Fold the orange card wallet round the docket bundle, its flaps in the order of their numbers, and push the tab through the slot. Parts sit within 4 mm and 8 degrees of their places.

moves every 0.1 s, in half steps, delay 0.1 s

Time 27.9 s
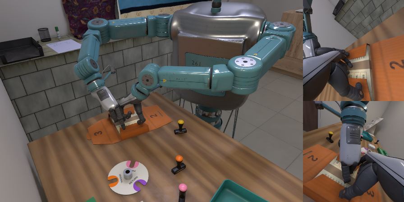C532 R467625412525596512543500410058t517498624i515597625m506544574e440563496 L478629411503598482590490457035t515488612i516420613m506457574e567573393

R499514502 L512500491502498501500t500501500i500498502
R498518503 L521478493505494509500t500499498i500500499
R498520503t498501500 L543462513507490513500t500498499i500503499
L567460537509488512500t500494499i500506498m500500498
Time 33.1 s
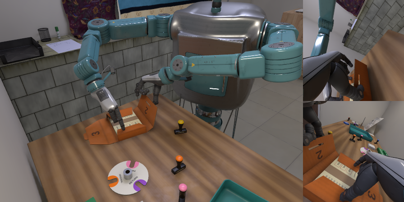C532 R466626411524596512543500410061t513495624i516598626m506544572e440563495 L490614429463592489571520433043t515493618i515414618m506456574e583556381

R501528508 L481498492496530502500t499499502i500498503e492534501
L485504496496530502500t498498501i500500502
R501530508 L496526502497524500500t496499504i501499505
L511556509496516499500t495497502i502498503
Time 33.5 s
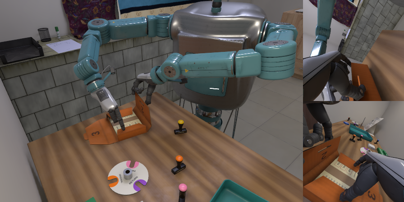C532 R466626411524596512543500410061t513495624i516598626m506544572e440563495 L486612428460591493555518418044t520494620i514413621m506456574e581559382

R503532510 L499554504497510498500t492498503i503496505
L473522492499508494500t489498502i504495503
L470506489499508494500t489498502i504498503
L485502493t494500500i502502501
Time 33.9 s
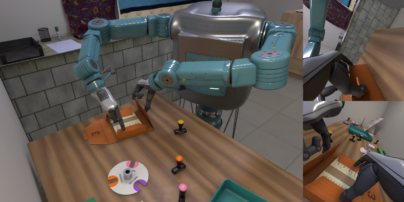C532 R466626411524596511543500410062t513494624i516597626m506544572e440563495 L485619428462592494550515415048t518494623i515405625m506456574e578565384

Lt498501500i499502499
hold
Lt498502500
hold
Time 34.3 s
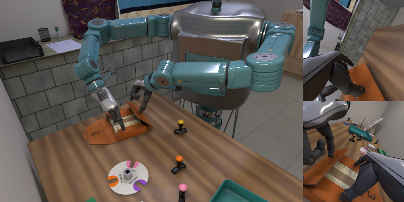C532 R466626411524596511543500410062t513494624i516598626m506544572e440563495 L483619427463593495548515414046t514493624i516408626m506456574e577567385

L512504507500504503500t499503500
L529508518499508504500e520496488
L538522522498512506500t500503500e524502486
L536534518498512506500t501502500
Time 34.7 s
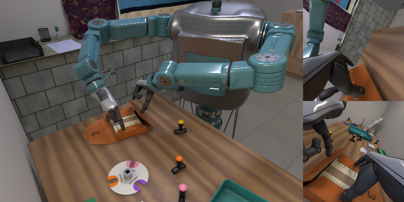C532 R466626411524596511543500410062t513494624i516598626m506544572e440563495 L486619429461592496546515412048t513496624i515408625m506456574e579567383

L524544511500510503500
L511542506
L503530500t501501501
hold
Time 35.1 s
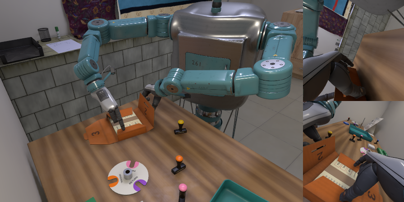C532 R466626411524596511543500410062t513494624i516598626m506544572e440563495 L492627432458591498539516409050t514497624i515408625m506456574e582572382

hold
hold
L489502494
L481502492t500501500i500499500
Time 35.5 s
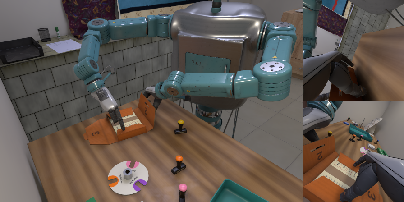C532 R466626411524596511543500410062t513494624i516598626m506544572e440563495 L492629432458591498539516409051t515498625i515408625m506456574e583573382

L479498491
L477492490
L476488489501498498500t498501500i500499500
L474488488501496496500t495501499
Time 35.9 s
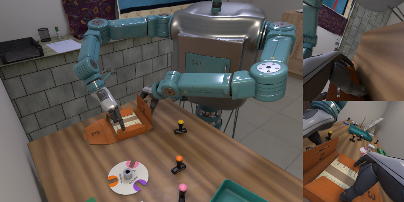C532 R466626411524596511543500410062t513494624i516598626m506544572e440563495 L489628431458591498539516409052t519499625i516408625m506456574e581574383

L470490487t493501499
L470494487500498497500t492501499
L480500490501498498500t492501500
Lt492500500
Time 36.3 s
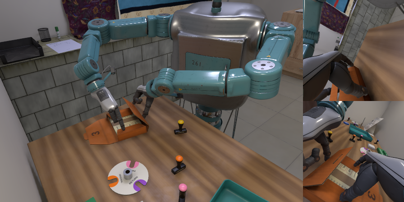C532 R466626411524596511543500410062t513494624i516598626m506544572e440563495 L484625429461592498542515411053t519500624i515407625m506456574e577573385

Lt491500500
hold
Lt492500499
L495500496t492500499
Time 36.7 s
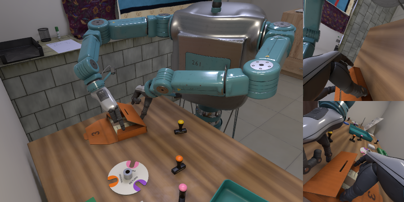C532 R466626411524596511543500410062t513494624i516598626m506544572e440563495 L484625429462592498543516411053t517500625i515407625m506456574e576573386

L496492495501500498500t491500499
L495484494501498496500e494480501
L486480489501496496500
Rt502504501 L475482486499494494500
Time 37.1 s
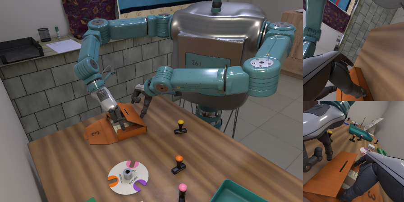C532 R466626411524596511543500410062t513494624i516598626m506544572e440563495 L483623428464593498545515412053t516500624i515407625m506456574e576571386

R501528511t503503501 L472488481499496494500t491500499
R501522511t503501501i500501500m500500501 L472492478500500497500
R501518511t503497501i500504500m500500502 L472496481500504497500t488498499
R504514511t503496500 L471498485500504497500t487496500
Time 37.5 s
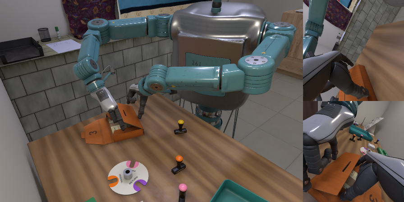C532 R466626411524596512543501410061t512495624i515599625m506544573e440563495 L479621425468595498548515414056t517503624i515407625m506456574e573570388

R501514508t503496499i501504499 L477510487500504497500t491497500
R502510507498502499500t503496499 L483518486501504498500t491496500
R500498500498508503500t503493498i503506498 L487520487
R494484495498516506500t503492498 L491520488502504501500t489494500
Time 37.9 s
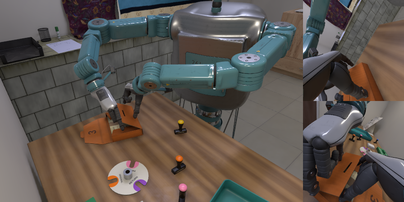C532 R466625412524596511541500409067t515492624i513603624m506544574e440563496 L476620424471596498548513413057t516503624i515407625m506456574e569570391

R496486495499512504500t502494498i505504499 L493520492t491494500
Rt502496498 L496518495
R500500500 Lt498494501
R500500500t503499499 Lt499493501
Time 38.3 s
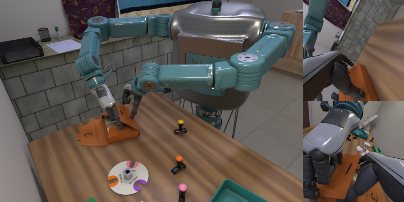C532 R465623411523597509534501406076t517485621i516607623m506544574e439561498 L475621423471596497548511413055t509502624i515407625m506456574e568570392

R502500501499500502500t500501500i502499500 Lt501493501
Rt500503502i502497501 Lt502493501
Rt498504502i502496501 Lt503493501
Rt499503502i501495502 Lt504493501
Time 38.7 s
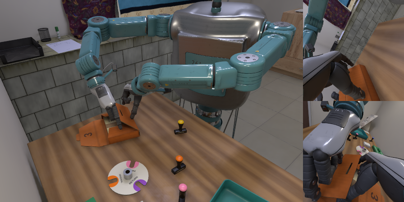C532 R465623411522597509534501406074t517485622i516605623m506544574e439561498 L475620423471596496548511413055t510501624i515407625m506456574e568570392

Rt502503501i501494502 Lt504493501
Rt503502501i501494502 Lt505493501
Rt501502501i501493502 Lt505493501
Rt500501500i501493502
Lt502494501
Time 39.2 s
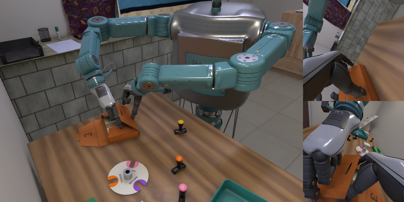C532 R465623411522597509534501406069t516487623i516599625m506544574e439561498 L475621423471596497547511413053t514499624i515407625m506456574e568570392

Ri500495501
hold
Lt498497501
Lt497498501
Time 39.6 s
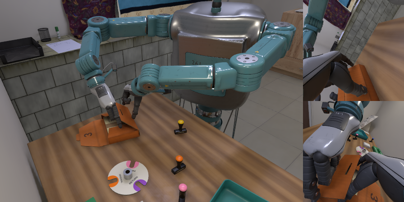C532 R465623411523597509534500406067t515488623i516595626m506544574e439561498 L475621423471596497547512413051t518497625i515407625m506456574e568571392

Rt502500500
Lt496499500
Rt503498500 Lt496500499
Rt500498499 Lt495500499
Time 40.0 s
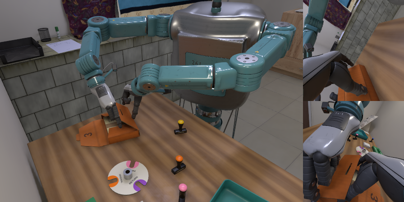C532 R465622411523597508534500406065t516490623i516595626m506544574e439561498 L475621423471596497547512413051t518497625i515407625m506456574e568571392

Lt495501499
Ri500499500 Lt494501500
Lt494501500
Rt500499500 Lt494501500
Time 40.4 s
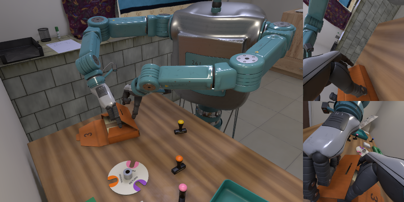C532 R465623411522597509534500406066t516488623i516594626m506544574e439561498 L475621423471596498547512413052t517498625i515407625m506456574e568571392

Lt493501499
hold
Rt500501500 Lt493501499
Lt493502500
Rt501502500
Rt501502500 Lt492502500
Rt501502501i501499501 Lt492502499
Rt500502500
